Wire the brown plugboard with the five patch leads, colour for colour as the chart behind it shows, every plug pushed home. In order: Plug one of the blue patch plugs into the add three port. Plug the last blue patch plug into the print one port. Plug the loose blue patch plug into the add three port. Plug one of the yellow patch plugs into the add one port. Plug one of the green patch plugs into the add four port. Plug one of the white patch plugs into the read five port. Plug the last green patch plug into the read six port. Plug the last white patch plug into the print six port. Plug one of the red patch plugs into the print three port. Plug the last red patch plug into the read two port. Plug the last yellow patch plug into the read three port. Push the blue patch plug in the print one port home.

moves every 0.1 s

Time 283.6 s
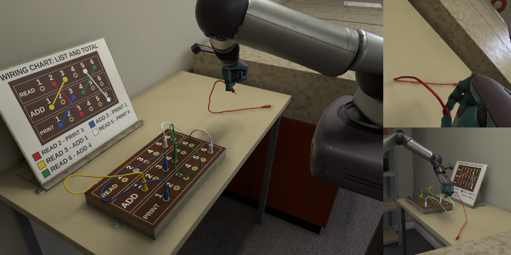C532 R534617495507600497538500593001t517535606i519558608m506545563r490543556l478542551e515528389

R477494444505487514500t501505498i501494496
R477494443504487515500t501506498i501493496e535446466
R478495443503487515500t501505498i501494496e541442478
R479496443502488515500i501495497e549436498
R480497442502488514500e558430523
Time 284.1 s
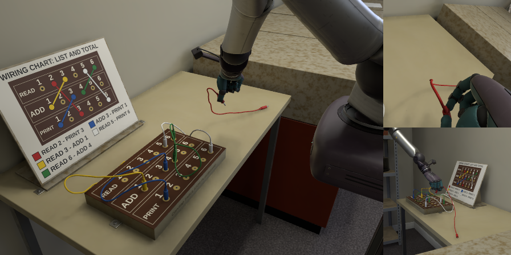C532 R523614472487599503521500598001t518535606i519558608m506545563r490543556l478542551e530504376

R481497442502488514500e561436540
R481496442502487515500e553451542
R482496441501486516500
R484498439500486516500t501506498i501494497
R490504439499487516500t501507497i501492496
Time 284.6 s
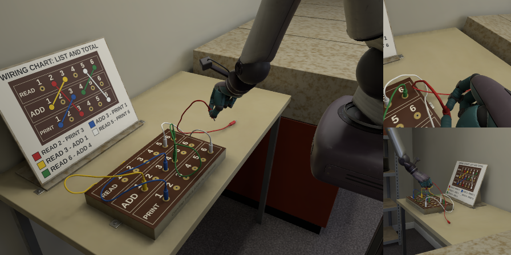C532 R513613444463593500500500600001t518535606i519558608m506545563r490543556l478542551e551484390

R496512441499487515500t501508496i501491495
R500526448498487515500t501509495i501490494
R499538457497486515500t501511495i502489494
R497547472496486515500t501511494i502489493
R494548484495487515500
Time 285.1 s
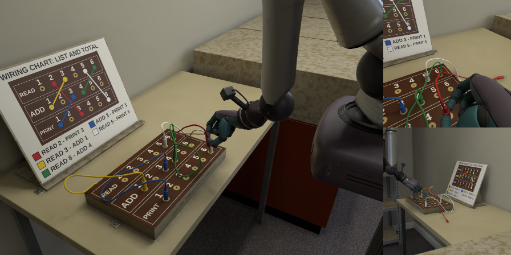C532 R510624422445583490480499598001t518535606i518558608m506545563r490543556l478542551e534498396

R489541490496490513500e448570519
R484530491497493509500
R481518491498495505500t501510495i502491495
R482510492t500506497i501494497
R486504494500499501500i501495498
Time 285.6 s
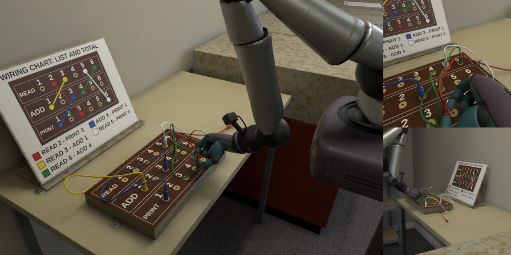C532 R502636417436574479470501595001t518535606i518558608m506545563r490543556l478542551e520517400

R491502496t500505497
hold
hold
hold
R498500499501500500500
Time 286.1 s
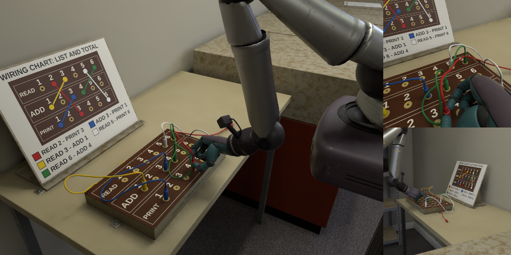C532 R500637416436574480470500595001t518535606i518558608m506545563r490543556l478542551e520517399

R494501498502500500500
R491502496502500500500
R490503495502500500500
R492503495
R494502497
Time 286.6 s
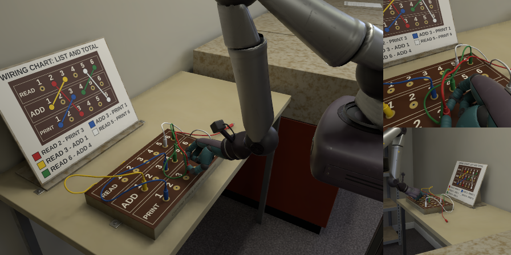C532 R496638415436575482470498595001t518535606i518558608m506545563r490543556l478542551e519518396

R497502499
R499502500
R501504500
R501504500
hold
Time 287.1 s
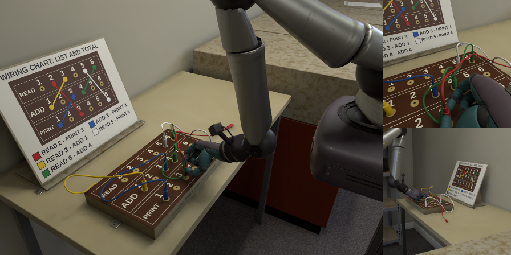C532 R495640414436575482470497595001t518535606i518558608m506545563r490543556l478542551e519519396

hold
hold
R501501501
R501502501
R501504500
R502505500t500507497i501493496
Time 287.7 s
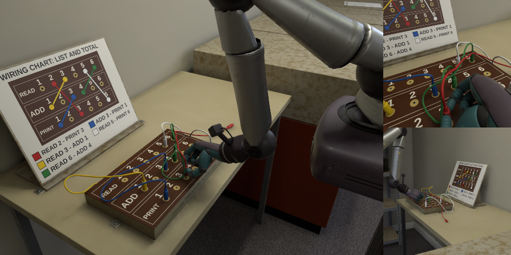C532 R495640414436575482470497595001t518535606i519558608m506545563r490543556l478542551e518520396

Rt500508497i501492496
Rt501509496i502491496
Rt501510495i502490495
Rt501512494i502489494
hold
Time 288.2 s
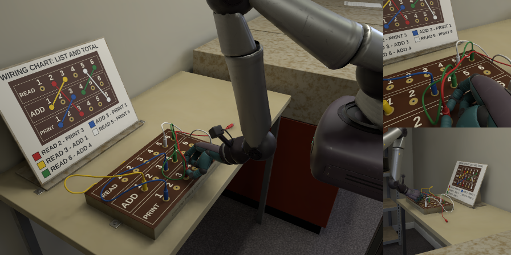C532 R495642414436575482470497595001t518535606i518557608m506545563r490543556l478542551e518521396

Rt501509495i502492495
R501501500t501503499i501497499
R501502500t500499500i500501500
Rt500496500i500503500
Rt499494501i499505500
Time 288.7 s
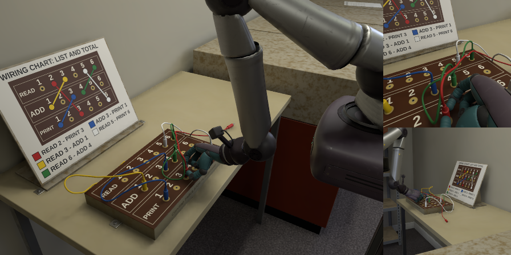C532 R495642414436575482470497595004t518533606i519559608m506545563r490543556l478542551e517522396

R500497500499500500500t500495501
R499494500497500500500t500499500i499504500m500499503r500499502l500499501
Rm500500506r500498506l501498505
Rm500500506r500498506l500499503
Rm500500506r500497504l501499505
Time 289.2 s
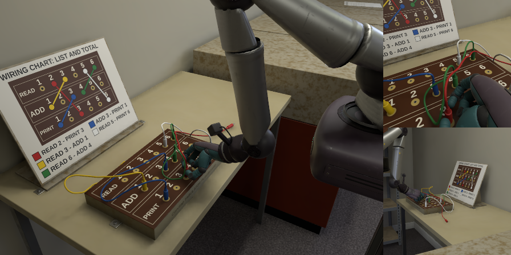C532 R494641414436574480470500595009t518530606i518564608m506544569r490540561l478540555e518520397

Rm500499505r500499503l501499504
Rm500500502
Rt500505500i501495500m500500503r500501503l500499503
R502500501
R502501502i501495500l500500501
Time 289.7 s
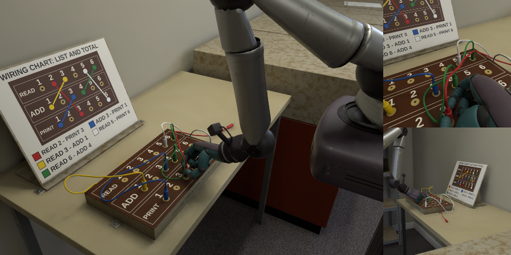C532 R495641414436575480470500595003t518534606i518560608m506543574r490540565l479539560e518520397

Ri500495500r500500501
Rt499496500i500495500
Rt500503497i501494497m500500499r500500499l500500499
Rt501511494i502489493m500500497r500500497l500500497
Rt502517491i503486490l501500497
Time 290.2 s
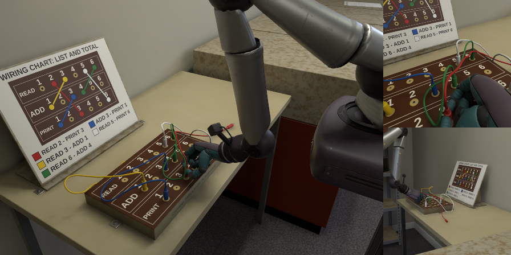C532 R495641415436575480470500595001t518534606i519556608m506544572r490540564l479539558e518520398

Ri503486491m500500497r500500497
Rt501517491i503485491m500500497r500500497l501501497
Rm500500497r500500497
Ri503485490m500500497r500500497l500500498
Rm500500497r500500497l500500498
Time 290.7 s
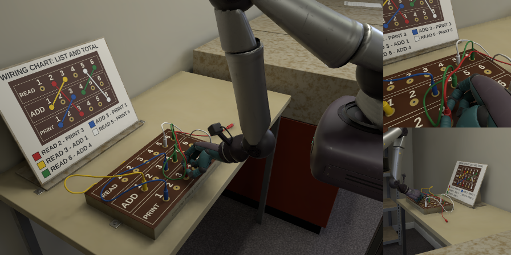C532 R495641415436575480470500595001t518534606i519557608m506544568r491540559l479540554e518520398

R501500500
R501501499t502516491m500500497r500501498l500501498
hold
hold
R501502498m500501498r499501499l500501499
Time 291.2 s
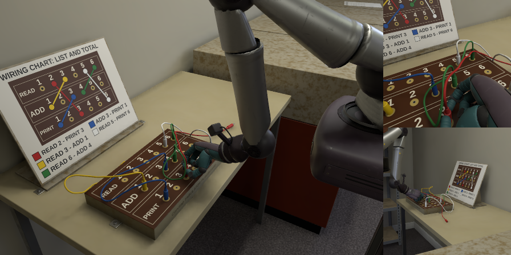C532 R495641415436574480470500595001t518534606i518557608m506544564r491541557l479541552e518520398

R501503498
R502504498
R502504498r500502499
R502505498
R502505498
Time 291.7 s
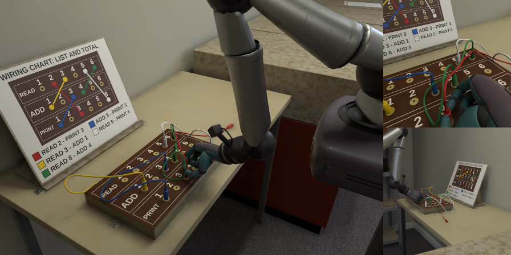C532 R495642414436574480470499595001t519534606i519557608m506545563r490543556l478542551e518521397

R502505498
R502505498
R501506498
R502506498
R502506498
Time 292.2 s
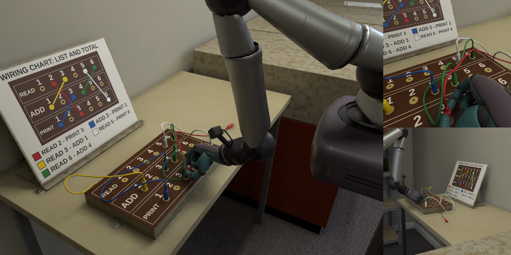C532 R495643414436574480470499595001t520535605i518557608m506545563r490543556l478542551e517522397

R502507498
hold
R502508498
hold
R502504498
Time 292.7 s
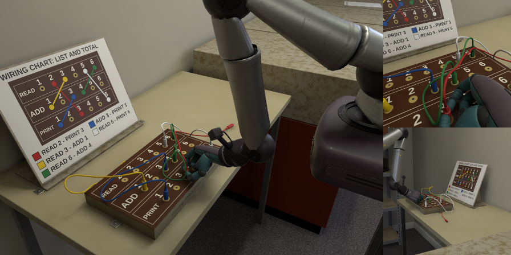C532 R495644414436574480470499595001t521535605i518557608m506545563r490543556l478542551e517524398

R502500498
R501497498
R501496499e502496496
hold
R501497499
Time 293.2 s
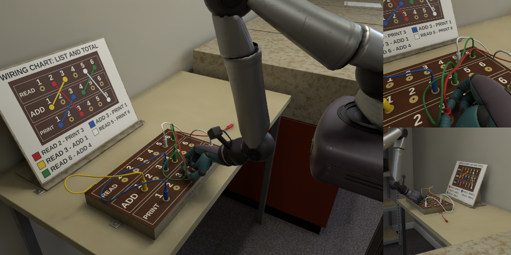C532 R495643414437575480470500595001t519535606i518558609m506545563r490543556l478542551e517522397

hold
hold
R501499500t501508496i502491495
R501500500t501500500i500499500
Rt501497501i500502500
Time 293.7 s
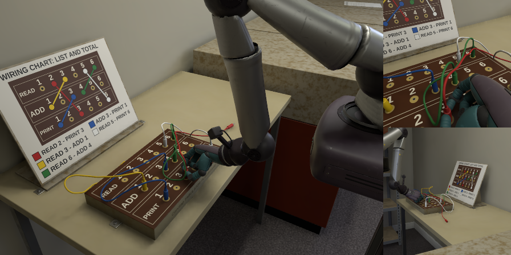C532 R495643414436574480470500595001t519535606i518558609m506545563r490543556l478542551e517522397

Rt500495502i499504500
R505497501t500496500i500504499
R510492503t500498499
R517485506t499500499i500502499m500499505r500498504l500500503
R521479507m500498507r500499504l500499503
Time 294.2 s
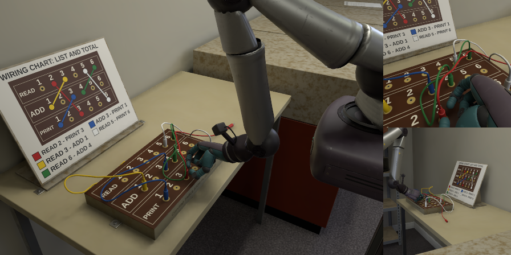C532 R498640415436575480470500595007t519531606i518563608m506544566r490542558l478541553e518521397

R522470507m500499508r500498507l501498506
R521462508t499500500m500500506
R519457511501498497500m500501504r500500503l500500503
R518457516503496492500r500500502l500500502
R518463524505493487500r500500502
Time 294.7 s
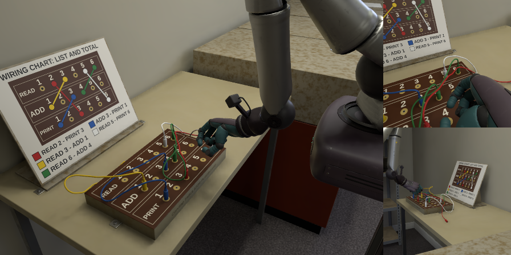C532 R506624420441578480467500594007t518531606i518563608m506544573r490541564l478540558e530503400

R519471532506492484500m500500501
R520479539507491482500r500500501l500500501
R520485542508490481500r500500501
R521489543509490481500
R520492544510490481500
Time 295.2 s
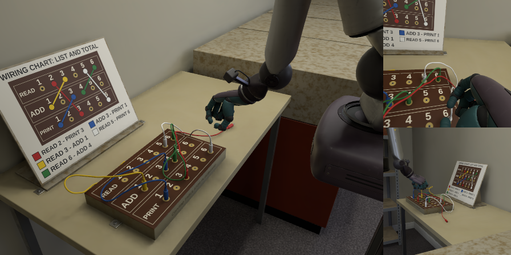C532 R516617437467593483454500589007t518531606i518563608m506543574r490540566l478539560e551485403

R520495544511490482500e514492502
R519497544511490482500e505497501
R518499544512490482500e499501502
R517500544512490483500e493504503
R516502545513490483500e487508503
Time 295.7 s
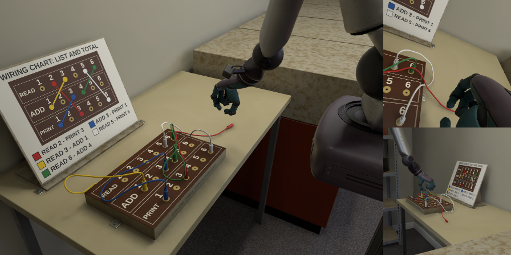C532 R524616455493600495442500581007t518531606i518563608m506543574r490540566l478540560e554483405

R515503544513490484500e481512502
R514505544514491484500
R513507544514490485500
R512510544515490485500
R510513543515490486500
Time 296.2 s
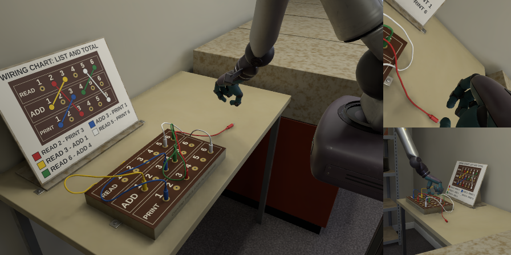C532 R531619477518597518429500570007t518531606i518563608m506543574r490540566l478540560e543491407

R509519540516490486500
R509525537516490486500
R509533532517490487500
R508538528517490488500
R507542521518490488500
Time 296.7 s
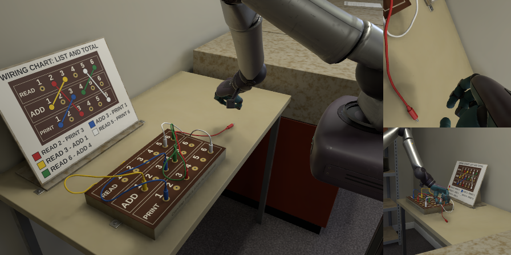C532 R535632493532584543419500559007t518531606i518563608m506543574r490540566l478540560e521517404

R506543516518490489500
R505540510515492491500e473594470
R505534507511494494500
R504524504
R502516502503498499500
